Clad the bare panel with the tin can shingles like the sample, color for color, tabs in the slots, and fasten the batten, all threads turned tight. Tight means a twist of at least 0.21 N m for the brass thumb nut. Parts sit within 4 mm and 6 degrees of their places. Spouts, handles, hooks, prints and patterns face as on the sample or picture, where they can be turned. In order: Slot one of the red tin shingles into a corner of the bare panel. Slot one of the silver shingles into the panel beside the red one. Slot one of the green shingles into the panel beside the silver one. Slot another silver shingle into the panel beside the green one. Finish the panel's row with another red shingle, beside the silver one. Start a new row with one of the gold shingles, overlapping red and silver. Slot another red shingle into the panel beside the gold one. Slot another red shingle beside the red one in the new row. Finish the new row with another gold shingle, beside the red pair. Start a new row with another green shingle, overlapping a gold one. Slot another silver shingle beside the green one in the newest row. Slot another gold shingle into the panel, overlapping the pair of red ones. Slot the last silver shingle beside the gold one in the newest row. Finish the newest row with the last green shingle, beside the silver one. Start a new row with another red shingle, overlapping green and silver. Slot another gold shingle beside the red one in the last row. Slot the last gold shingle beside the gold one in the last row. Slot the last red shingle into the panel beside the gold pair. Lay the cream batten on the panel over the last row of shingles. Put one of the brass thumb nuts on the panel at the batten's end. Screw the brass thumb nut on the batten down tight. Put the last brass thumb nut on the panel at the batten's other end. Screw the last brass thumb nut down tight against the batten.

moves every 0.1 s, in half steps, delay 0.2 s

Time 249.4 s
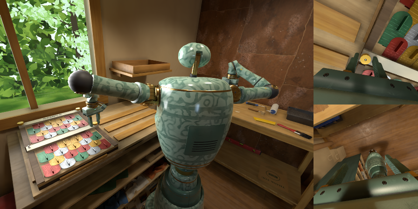C523 R645585519499600500565500424110e686559467 L406624446499600500453500412041e428538384

L502502499498394501500
L502500499501386502500
L502500499501384502500e500514494
L502500499500384500500
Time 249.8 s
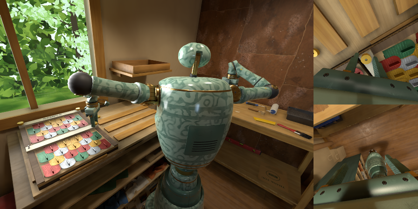C523 R645585519499600500565500424110e686559467 L406624446499600499526499404041e428540384

L502502499500384500500e498516494
L502500499499386503500
L501500502501386502500e500516494
L504502499500384500500
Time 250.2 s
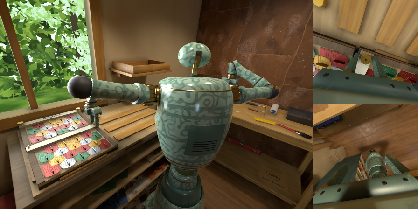C523 R645585519499600500565500424110e686559467 L406624446500600499591500459042e428543383

L501502497500386500500e500518494
L499502498498386501500
L499502498498384501500e500518494
L501502497498384501500
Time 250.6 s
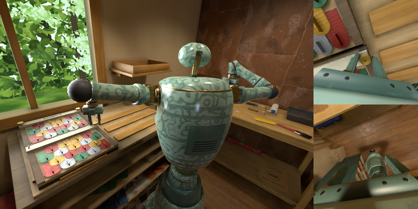C523 R645585519499600500565500424110e686559467 L407624446501600500590499544040e428547381

L501502497501384502500
L502502499501386502500e502520493
L502502499500386500500
L500502500500386500500e499520498
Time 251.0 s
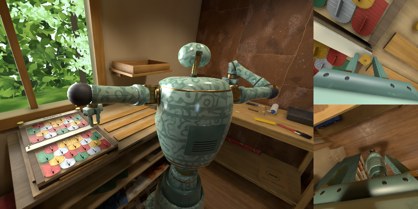C523 R645585519499600500565500424110e686560467 L407624446500600501523499597040e428550379

L500502500500386500500
L502500499500386500500e501522496
L502500499500386500500
L501500502500384500500
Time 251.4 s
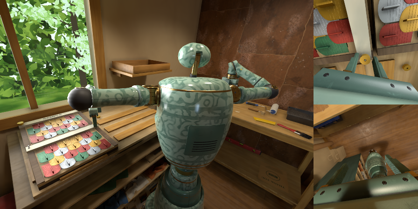C523 R645585519499600500565501424110e686560467 L407624446500600501440499580041e429555378

L500502500500388500500e501524496
L500500500501404502500
L500500500501426502500
L500500500500460500500
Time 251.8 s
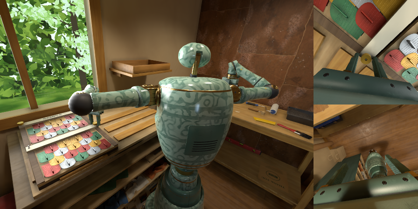C523 R645585519499600500565500424110e686559467 L407624446499600501400499510041e429559377

hold
hold
hold
L500502500500502500482
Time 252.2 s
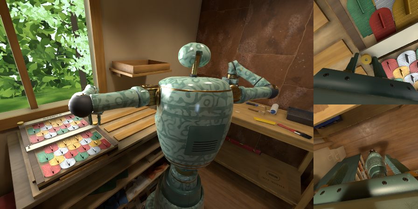C523 R645585519499600500565500424110e686559467 L407624446499600501400499492041e429560377

L500502500500506500500
L497502499500530500500
L499502498500560500492e500494500
L499502498500586500500
L497502499500606500500
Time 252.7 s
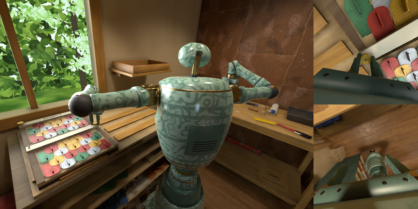C523 R645585519499600500565500424110e686559467 L407624446500600501400500508027e429559378

L497502499500614500500e498480507
L498502501500616500500
L496502501499616498504e498482505
L496502501499612498500
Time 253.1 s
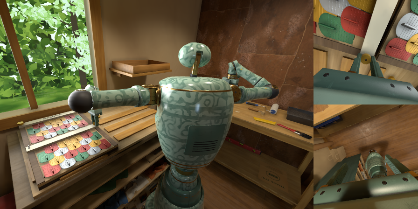C523 R645585519499600500565500424110e686560467 L407624446500600501436499577027e429554378

L496504501499586498500
L496504501500554500500
L496504501500542500500
L496504501500540500500e499500503
